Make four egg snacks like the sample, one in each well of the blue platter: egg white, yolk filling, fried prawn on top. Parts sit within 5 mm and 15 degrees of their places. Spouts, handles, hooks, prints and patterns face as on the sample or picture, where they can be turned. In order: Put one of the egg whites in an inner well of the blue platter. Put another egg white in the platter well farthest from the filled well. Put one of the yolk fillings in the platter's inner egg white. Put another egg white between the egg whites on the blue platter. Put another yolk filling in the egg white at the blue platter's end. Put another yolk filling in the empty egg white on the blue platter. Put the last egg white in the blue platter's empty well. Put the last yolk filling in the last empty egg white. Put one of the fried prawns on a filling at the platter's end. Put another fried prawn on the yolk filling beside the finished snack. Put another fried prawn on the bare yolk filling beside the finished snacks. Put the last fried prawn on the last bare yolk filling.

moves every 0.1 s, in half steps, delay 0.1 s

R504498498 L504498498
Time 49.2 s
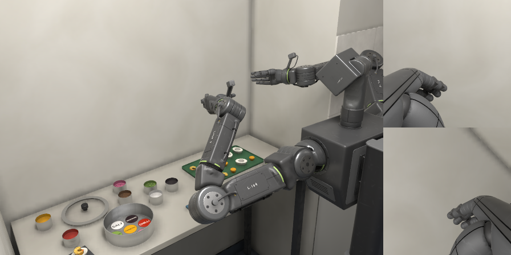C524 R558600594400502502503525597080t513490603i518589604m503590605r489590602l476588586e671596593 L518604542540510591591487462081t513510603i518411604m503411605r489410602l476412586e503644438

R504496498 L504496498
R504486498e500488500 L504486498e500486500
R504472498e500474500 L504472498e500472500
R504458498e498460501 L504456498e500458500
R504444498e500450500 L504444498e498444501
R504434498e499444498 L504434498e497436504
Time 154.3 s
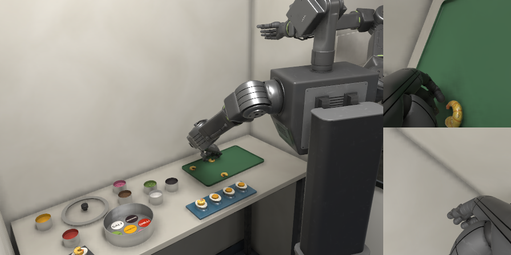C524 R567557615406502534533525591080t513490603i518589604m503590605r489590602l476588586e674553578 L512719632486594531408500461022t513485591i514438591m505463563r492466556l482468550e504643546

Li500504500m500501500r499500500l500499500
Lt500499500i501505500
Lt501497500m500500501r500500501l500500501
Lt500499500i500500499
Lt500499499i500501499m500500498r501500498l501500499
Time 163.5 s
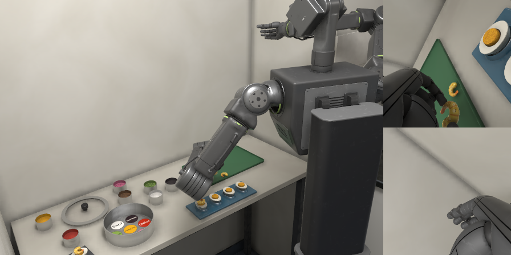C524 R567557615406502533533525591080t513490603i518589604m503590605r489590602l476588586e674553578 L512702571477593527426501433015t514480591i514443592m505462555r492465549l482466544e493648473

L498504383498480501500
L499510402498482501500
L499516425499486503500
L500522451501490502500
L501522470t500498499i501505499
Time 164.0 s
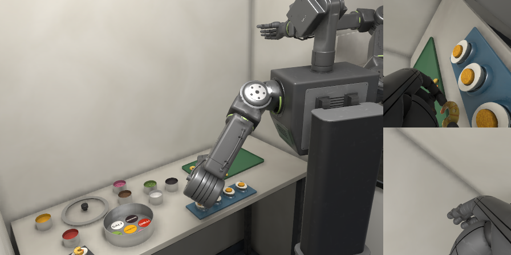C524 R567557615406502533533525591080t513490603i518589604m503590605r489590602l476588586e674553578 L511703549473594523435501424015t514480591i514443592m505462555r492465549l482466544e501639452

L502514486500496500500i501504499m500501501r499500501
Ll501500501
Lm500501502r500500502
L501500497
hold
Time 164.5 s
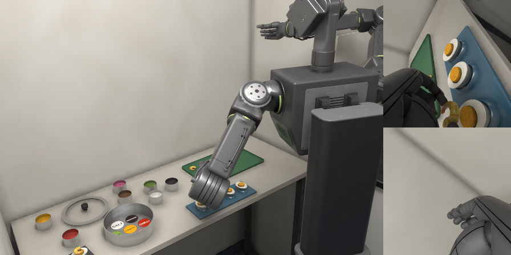C524 R567557615406502534533525591080t513490603i518589604m503590605r489590602l476588586e674553578 L511706545473593522438500422014t514480591i515443592m505464557r492465550l482466545e503639449

L501502497499500498500
L499512498494502492500e480498514
L497522499490506485500e460492526
L496528500489506483500e453492532
L496524500491504487500t500499499i500503499e462492527
L499518498i500501500
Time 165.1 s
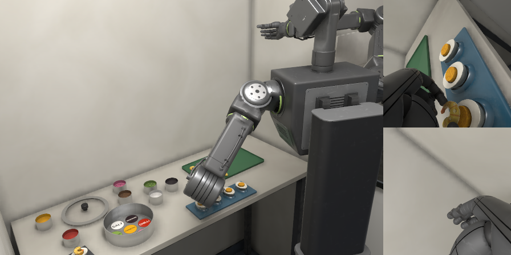C524 R567557615406502534533525591080t513490603i518589604m503590605r489590602l476588586e674553578 L511709545479596519436501423014t514480591i515443592m505464557r492465551l482466545e499638452

L501510497t500501500i500499500
Lt500502500i500499500
Lt500503500i500498499
L502500499t500503500i500498500
Lt499506500i499493500m500500501r500500501l500500501
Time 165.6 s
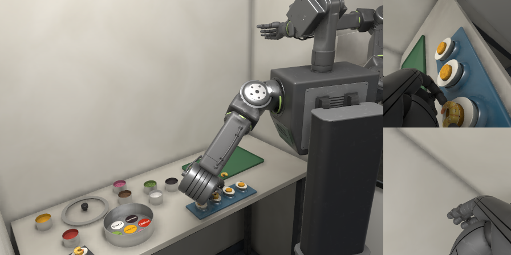C524 R567557615406502534533525591080t513490603i518589604m503590605r489590602l476588586e674553578 L511712545482597517436502424017t514482591i514441592m505464557r492465551l482466545e497638454

Lt499504500i499494500m500500503r500500502l500501502
Lt499502500i499496499m500500504
Lm500500504l500501502
Lr500500502l500501502
hold
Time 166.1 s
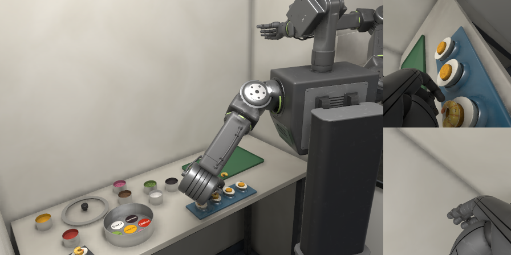C524 R567557615406502534533525591080t513490603i518589604m503590605r489590602l476588586e674553578 L511712545482597517435501424025t513486591i513435591m505464561r492465552l482467548e497638455

L502500499m500500501
Lr500501501l500500501
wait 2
L502484499r500501501
L501468502500498500500t500501500i500499500
L494452521500492500500
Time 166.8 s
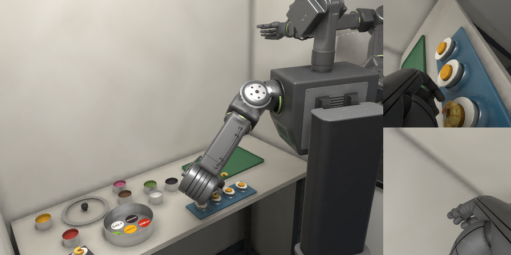C524 R567557615406502534533525591080t513490603i518589604m503590605r489590602l476588586e674553578 L511711545482597517435501424025t513486591i513435591m505464562r492466555l482467550e497638455

L487446546501484502500
L475454581502476504500
L466470608503472505500
L460484624503468505500
L458492632503468505500e528588608
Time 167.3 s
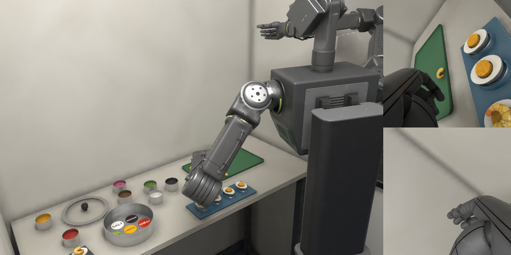C524 R567557615406502534533525591080t513490603i518589604m503590605r489590602l476588586e674553578 L507703558478596515446501416026t513487591i513434591m505464562r492467555l482467550e498644459

L457494635504466505500
L457496635503466505500
L458496636503466505500
L458496636503468505500
L458498636503468505500
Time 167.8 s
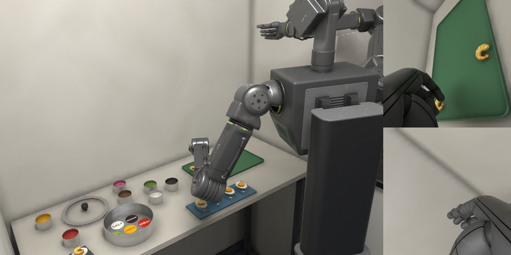C524 R567557615406502534533525591080t513490603i518589604m503590605r489590602l476588586e674553578 L498702585473596510467500406026t513487591i513434591m505464562r492467555l482467550e504659483

L459502631501468506500
L463512620501470506500
L470526602501474506500
L478542573502478504500
L487552546502482504500
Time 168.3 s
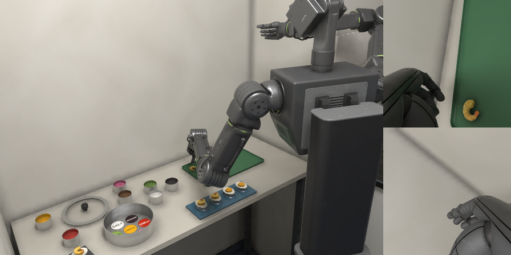C524 R567557615406502534533525591080t513490603i518589604m503590605r489590602l476588586e674553578 L490705609468595504487500401026t513487591i513434591m505464562r492467555l482467550e509663509

L495550522502486504500
L499542507502490504500
L502528499
L501514497
hold
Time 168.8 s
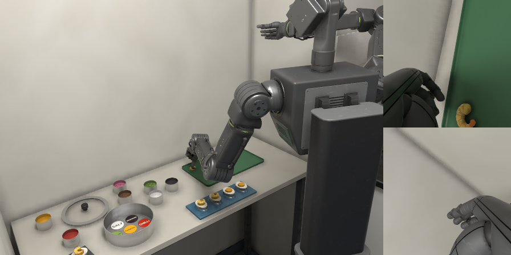C524 R567557615406502534533525591080t513490603i518589604m503590605r489590602l476588586e674553578 L488713614466594502495500400026t513487591i513434591m505464562r492467555l482467550e514664517

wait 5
L499498498
hold
hold
hold
L501512497
L501524497500502500500
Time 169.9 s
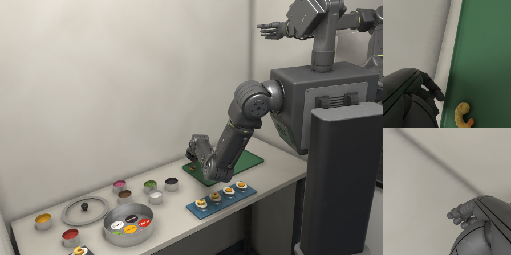C524 R567557615406502534533525591080t513490603i518589604m503590605r489590602l476588586e674553578 L488714614466594502495500400026t513487591i513434591m505464562r492467555l482467550e514664517

L501532497
L501530497t500497500i500503500
L501522497t501492499i501508500
L501514497t501494500i500501500
Lt500498499i500501499m500500498r500499498l501500499
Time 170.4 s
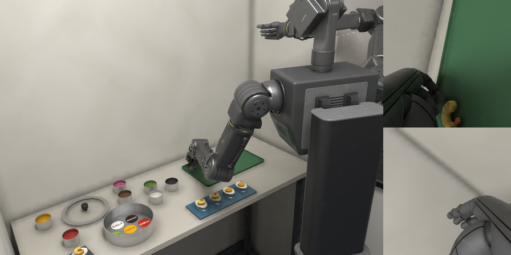C524 R567557615406502534533525591080t513490603i518589604m503590605r489590602l476588586e674553578 L488719614466594502494500400019t513483591i514439591m505464562r492467555l482467550e515664518

Lt500501500i500503500m500499500r500499500l501500500
Lt501500500
Lt501497500m500500501r500500501l500500501
Lt500496500
Lt499499499i500502499
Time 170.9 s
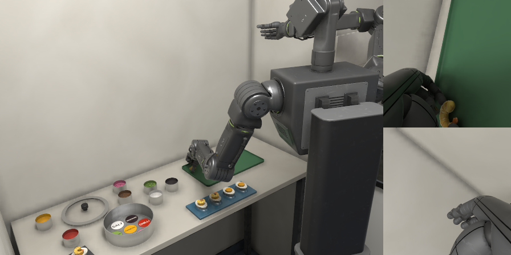C524 R567557615406502534533525591080t513490603i518589604m503590605r489590602l476588586e674553578 L488720614466594502494500400017t514481590i514441592m505463562r492466555l482467550e515664518

L502500499m500500498r500500498l500500498
L507500501t500499499i501504499m500500497
L511500504500504500500r500500497
L513498505500512500500t501498500m500500497l500499498
L511498504500522500500i500502500r499500498
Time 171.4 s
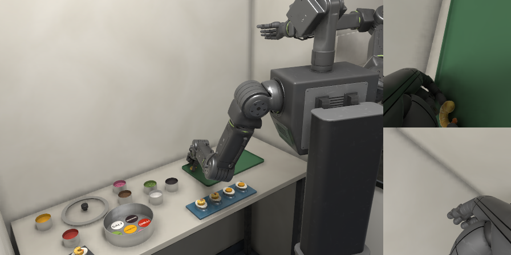C524 R567557615406502534533525591080t513490603i518589604m503590605r489590602l476588586e674553578 L489720614466594502493500400016t514481590i514442591m505463560r492466553l482467548e515664518

L508498503500534500500
L504500500500542500500
L501500497500546500500
L498500496500548500500
L498500496500548500500
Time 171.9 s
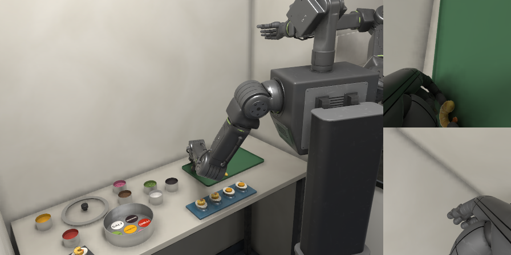C524 R567557615406502534533525591080t513490603i518589604m503590605r489590602l476588586e674553578 L490720615467594511469500405015t514480590i514442592m505463558r491466552l482466547e508661518

L498500496500548500500
L498500496500548500500
L499500498500548500500
L499498498500548500500
L499500498499548498500
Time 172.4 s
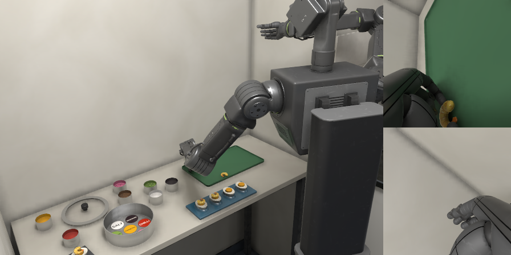C524 R567557615406502534533525591080t513490603i518589604m503590605r489590602l476588586e674553578 L490720615472594521440499420015t514480590i514442592m505463558r491466552l482466547e499655519

L499500498499548498500
L499500498500548500500
L501500497500548500500
L501498497500548500500
L501498497500548500500
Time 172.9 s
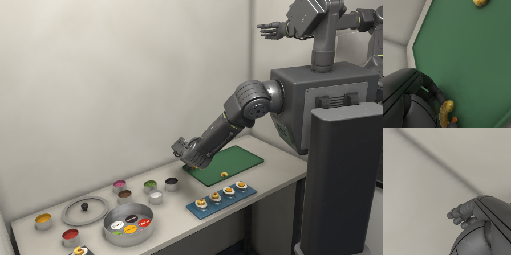C524 R567557615406502534533525591080t513490603i518589604m503590605r489590602l476588586e674553578 L490720615481594528417500444015t514480590i514442592m505463558r491466552l482466547e497651525

L501500497500544500500
L502500499500538500500
L504498498500526500500
L504498498500516500500
Li500501499
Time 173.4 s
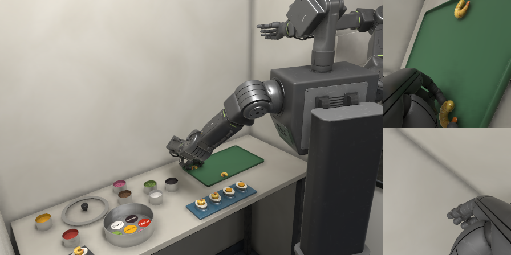C524 R567557615406502534533525591080t513490603i518589604m503590605r489590602l476588586e674553578 L490720615489594533405500468015t514480590i514442592m505463558r491466552l482466547e498648534

L501496497t500500499i500501500
L501494497t500501500i500499500
L501490497t500502500i500498500
L502484499t500503500i500497500
L501476497t499504500i499495500m500500501r500500501l500500501
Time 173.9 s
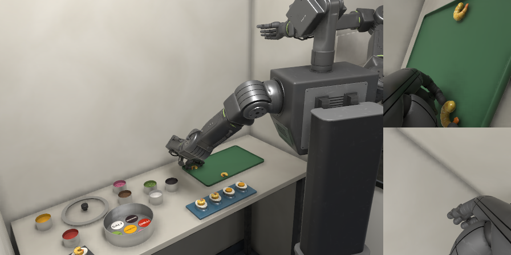C524 R567557615406502534533525591080t513490603i518589604m503590605r489590602l476588586e674553578 L490719616490594533405500470017t514481590i514440592m505463558r491466552l482466547e498647535

L501472497t499505500i499495500m500500503r500500502
L503470496
L504474498m500500503r500500502l500500501
Lr500500502l500500501
L501490497l500500501
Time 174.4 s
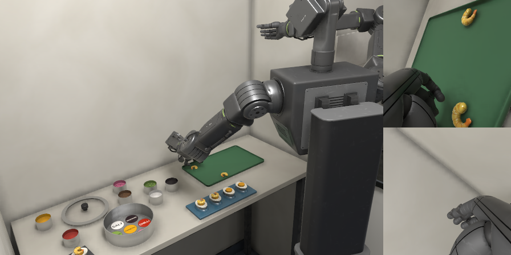C524 R567557615406502534533525591080t513490603i518589604m503590605r489590602l476588586e674553578 L490714616489594533405500470025t513487590i513435592m505463561r491466554l482466548e496647532

Lm500500501
Ll501500501
hold
L504498498500498500500
L504498498499494498500l500501501
L502498499497488499500
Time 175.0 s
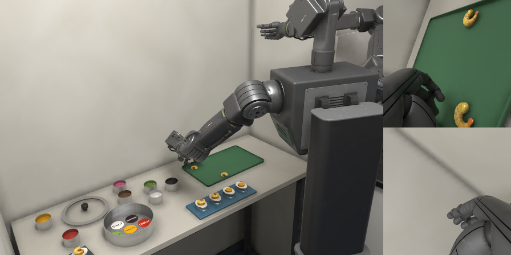C524 R567557615406502534533525591080t513490603i518589604m503590605r489590602l476588586e674553578 L490714615489594532405500469025t513487590i513435592m505463562r491466555l482466549e495647531

L501498497495478498500
L501498497492468497500
L502498499491460495500
L502498499490454494500
L502498499490452494500
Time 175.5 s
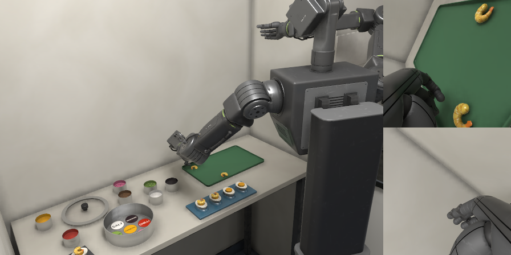C524 R567557615406502534533525591080t513490603i518589604m503590605r489590602l476588586e674553578 L490714615486596526412500452025t513487590i513435592m505463562r491466555l482467550e495648528

L501496497489450492500
L501498497491450491500
L499496498491448491500
L502498499493448490500
L502496499493448490500
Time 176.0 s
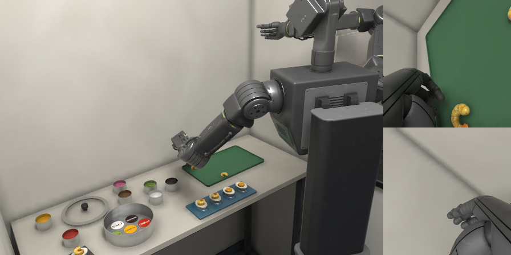C524 R567557615406502534533525591080t513490603i518589604m503590605r489590602l476588586e674553578 L490714615485598513434500425025t513487590i513435592m505463562r491466555l482467550e495650524

L502498499494448487500
L502498499494450487500
L502498499496450487500
L501498497496450487500
L501498497497448488500
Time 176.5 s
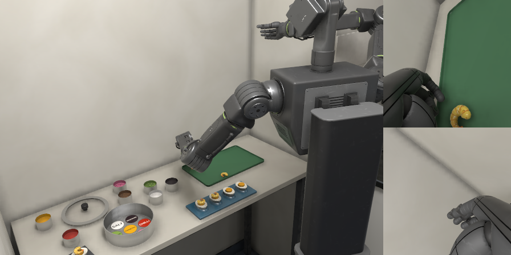C524 R567557615406502534533525591080t513490603i518589604m503590605r489590602l476588586e674553578 L490714615490599504464500407025t513487590i513435592m505463562r491466555l482467550e496652521

L501498497497448488500
L501498497498448487500
L502498499500448487500
L501498497500448487500
L502498499500448487500
